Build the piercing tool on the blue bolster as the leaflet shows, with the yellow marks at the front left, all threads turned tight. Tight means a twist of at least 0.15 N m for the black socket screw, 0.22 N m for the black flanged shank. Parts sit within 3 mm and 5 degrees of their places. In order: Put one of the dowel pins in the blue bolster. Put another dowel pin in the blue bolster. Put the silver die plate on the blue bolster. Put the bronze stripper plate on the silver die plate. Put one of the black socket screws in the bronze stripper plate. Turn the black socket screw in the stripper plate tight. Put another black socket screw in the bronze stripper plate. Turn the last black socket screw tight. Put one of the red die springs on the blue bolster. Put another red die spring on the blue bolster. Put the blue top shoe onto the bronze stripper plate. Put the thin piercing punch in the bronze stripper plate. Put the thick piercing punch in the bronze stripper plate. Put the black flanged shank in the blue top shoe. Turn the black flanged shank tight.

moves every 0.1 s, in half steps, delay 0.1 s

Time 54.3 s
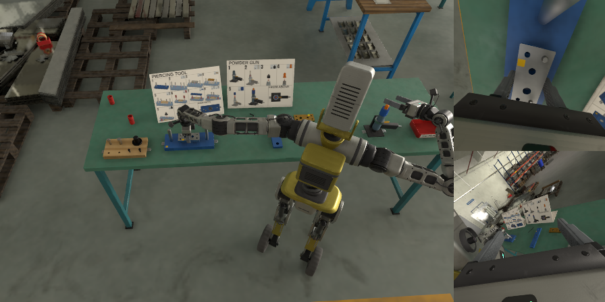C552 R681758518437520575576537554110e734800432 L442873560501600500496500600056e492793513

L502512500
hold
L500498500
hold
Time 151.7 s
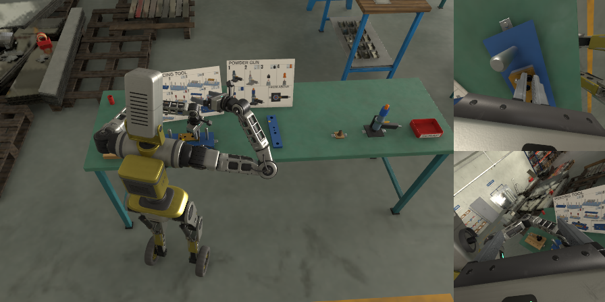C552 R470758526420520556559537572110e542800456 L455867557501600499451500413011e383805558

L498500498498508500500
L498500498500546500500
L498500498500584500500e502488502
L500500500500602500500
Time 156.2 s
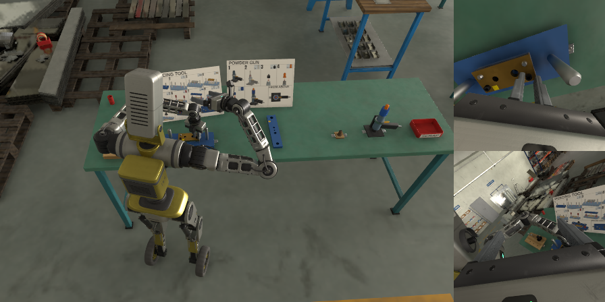C552 R470758526420520556559537572110e542800456 L455867557501600500593499463019e384799559

L500500500498394502500
L500500500498394502500e500498500
L500500500500394502500
L500500500500394502500
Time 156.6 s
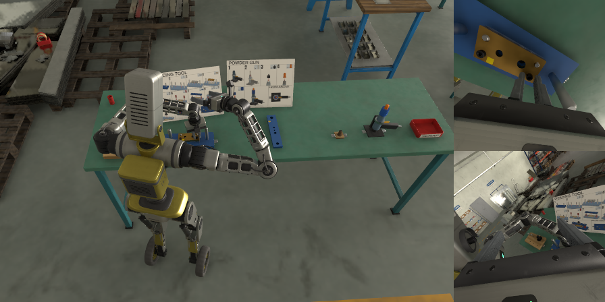C552 R470758526420520556559537572110e542800456 L455867557501600499591499540019e384800559

L500500500500394500500
L500500500500394500500e498502500
L500500500498394500500
L500500500498394502500
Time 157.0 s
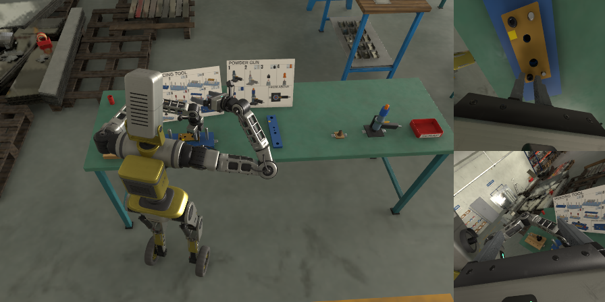C552 R470758526420520556559537572110e542800456 L455867557501600500535500594019e383800559

L500500502498392502500e498500500
L500500500500394502500
L500500500500394502500
L500500498500394500500
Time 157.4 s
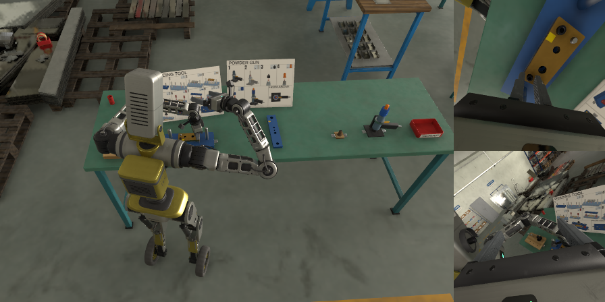C552 R470758526420520556559537572110e542800456 L455867557500600500457500590019e384801559

L498500500500394500500e500506500
L500500500498394500500
L500500500498394500500e502502500
L500500500500394502500
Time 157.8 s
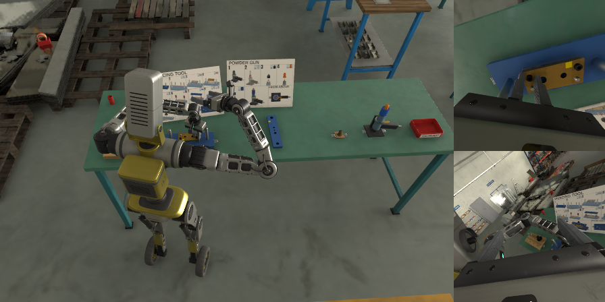C552 R470758526420520556559537572110e542800456 L455867557500600499405501533019e383803559

L500500500500394502500
L500500500500394500500
L500500500500394500500e498506500
L500500500498394500500
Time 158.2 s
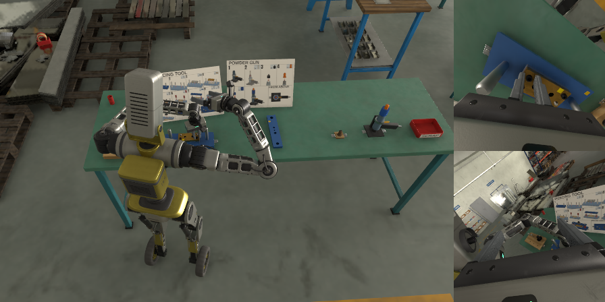C552 R470758526420520556559537572110e542800456 L455867557500600499411500455019e383804559

L500500500498416500500
L500500500500460500500
L500500500500490500500
hold
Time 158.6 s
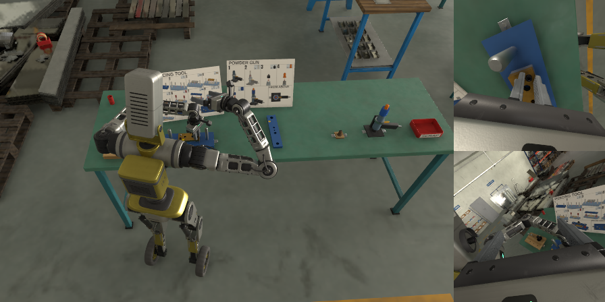C552 R470758526420520556559537572110e542800456 L455867557501600499449500414019e383805558

L500500500500500500481
hold
hold
hold
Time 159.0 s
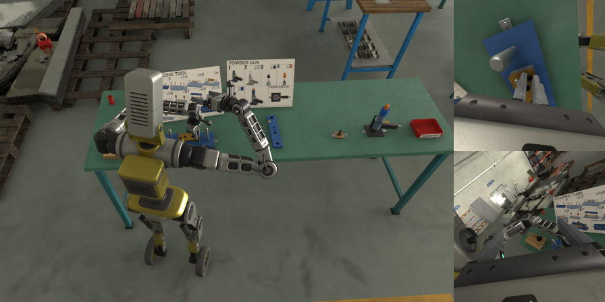C552 R470758526420520556559537572110e542800456 L455867557501600499450500413012e383805558

L500500498500524500500e504494500
L500500498500566500500
L500500498500596500500
L500502498502606500500e504490500
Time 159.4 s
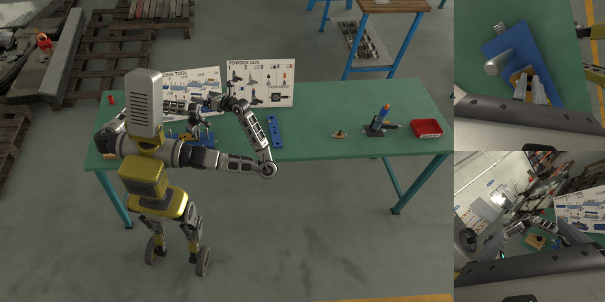C552 R470758526420520556559537572110e542800456 L455867557501600499432500427011e383805559

L500502500502608498500
L500500500500606498500
L500500500500606500500
L500500500500606500500e504492500
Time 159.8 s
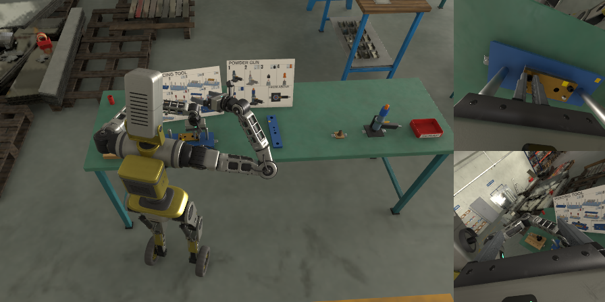C552 R470758526420520556559537572110e542800456 L455867557500600499400500498011e383803559

L500500500500606498500
L502500500500606498500
L502500500500606498500e504492500
L502502498500606498500
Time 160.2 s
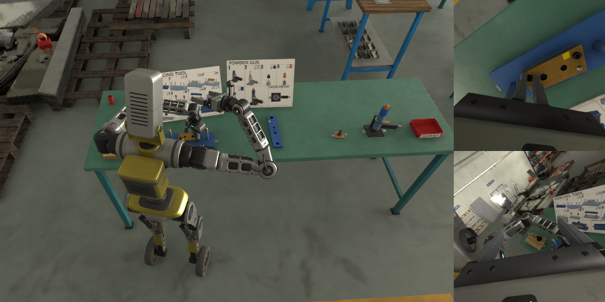C552 R469758526420520556559537572110e542800456 L455867557500600499428500570011e383802559

L502502498500606498500
L502502498500608498500
L502502498500608498500e502496500
L502500498500606498500
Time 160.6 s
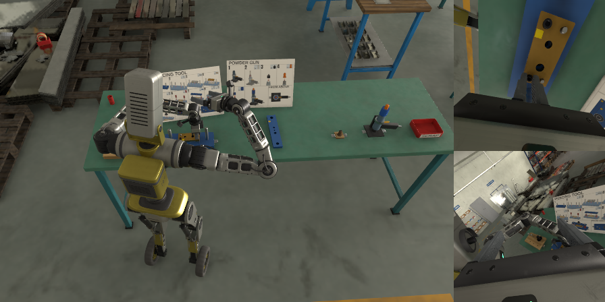C552 R469758526420520556559537572110e542800456 L455867557500600500500500600011e383801559

L502500498500606498500
L502502498500606498500e502496500
L500502498500606498500
L500502498502606498500
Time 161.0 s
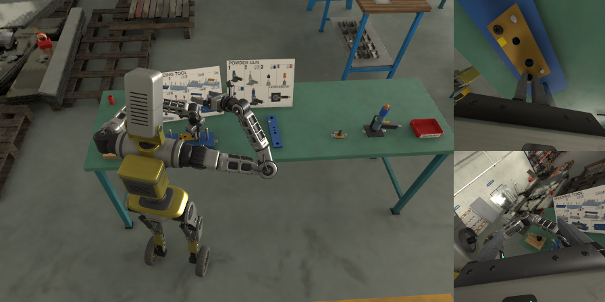C552 R470758526420520556559537572110e542800456 L455867557501600500572500570010e384800559

L500502498502606500500
L500502498500608500500e502494500
L500502498500608498500
L500502498500606498500
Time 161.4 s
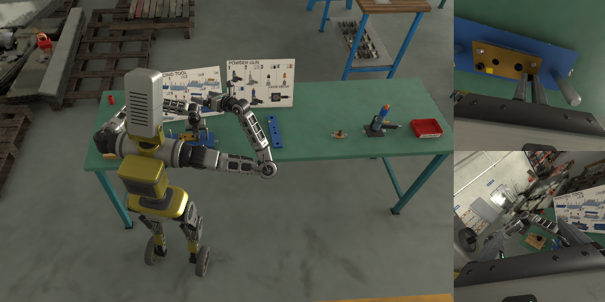C552 R469758526420520556559537572110e542800456 L455867557501600500600499497010e384799559

L502502498500606498500
L502502498500606500500e504496498
L502502498500606498500
L502502498500606498500
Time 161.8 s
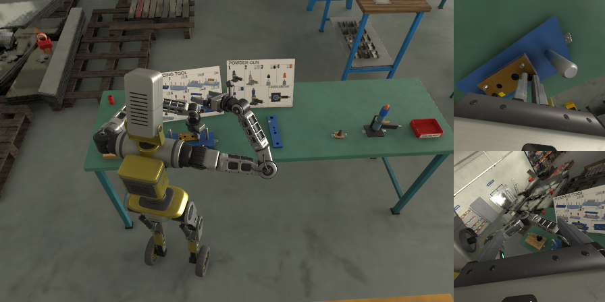C552 R469758526420520556559537572110e542800456 L455867557501600499568499427010e384799559

L502502498500584498500
L502502498500540498500
L502500498500510500500
hold
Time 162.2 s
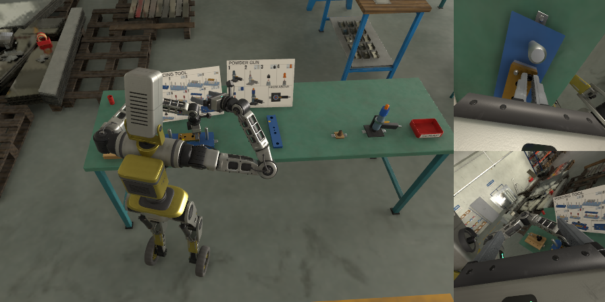C552 R469758526420520556559537572110e542800456 L455867557501600499517499401010e384799559

hold
L502500498498500498510
L502500498498500498509
hold
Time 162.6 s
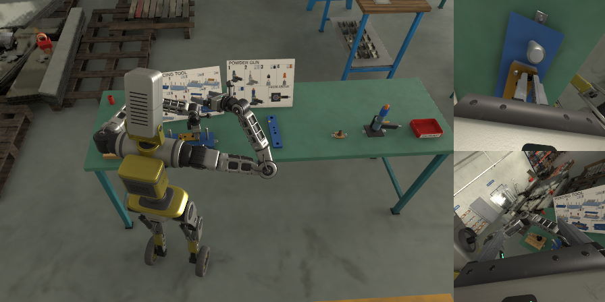C552 R470758526420520556559537572110e542800456 L455867557501600499516499401010e384799559

L500500500500498500500
L500500500500474500500
L500500500500434502500e500496500
L498500500500404502500
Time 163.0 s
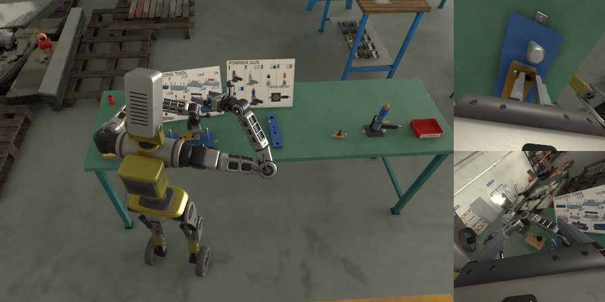C552 R470758526420520556559537572110e542800456 L455867557501600499523499403019e384799559

L500500502500394500500
L500500502500394500500e502502500
L500502500498394502500
L500500500498394502500e500496500
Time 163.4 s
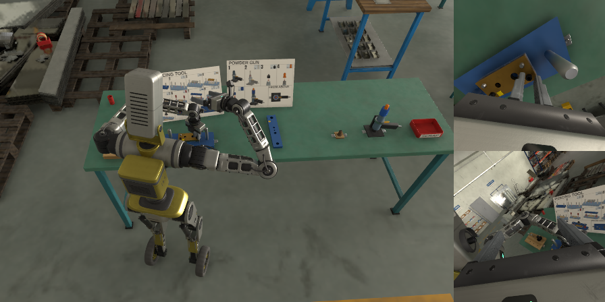C552 R469758526420520556559537572110e542800456 L455867557501600500583499445019e383799559

L500500500500394502500
L500500500500394502500
L500500500500392500500
L500500500500392500500
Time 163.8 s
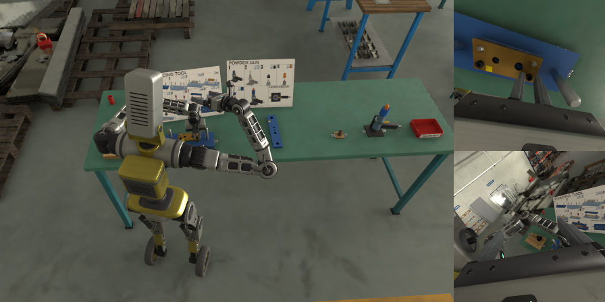C552 R470758526420520556559537572110e542800456 L455867557501600500598499521019e384800559

L500500500500394502500e498496500
L500500500498394502500
L500500500498394500500
L498500500500394500500
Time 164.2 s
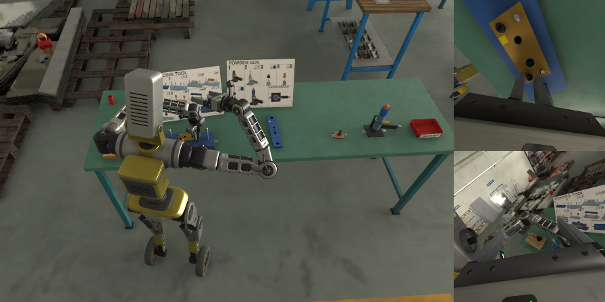C552 R470758526420520556559537572110e542800456 L455867557501600500553500585019e384800559

L500500500500394502500e504500498
L500500500498394502500
L500500500498394500500
L500500500500394500500
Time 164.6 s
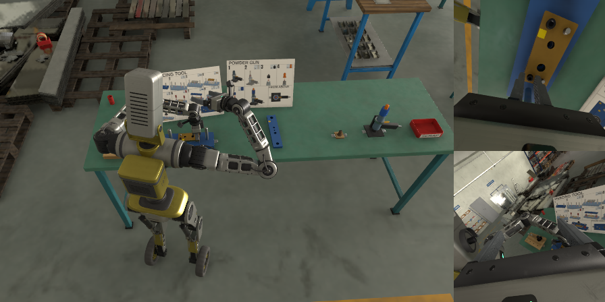C552 R470758526420520556559537572110e542800456 L455867557500600500476500597019e384801559

L500500500500394502500e500500500
L500500500498392502500
L500500500498392500500
L500500500500394500500
